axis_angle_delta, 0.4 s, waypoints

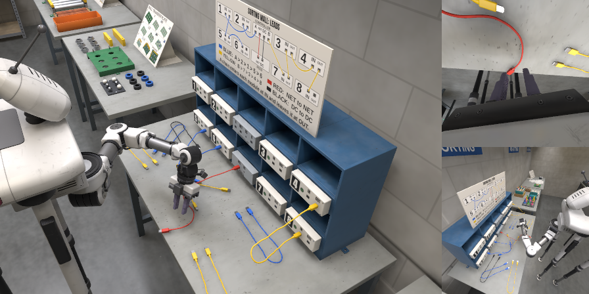R 535 -44 93, -31 -14 -94, 39 -92 1, 32. Base. Camera 175 -976 1173, 39 68 -62, 87 -50 0

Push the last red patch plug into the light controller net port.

position: -3.8 -0.8 -0.9; rotation: -0.02 0.18 -0.98 32.0
base: 0.0 0.0 0.0
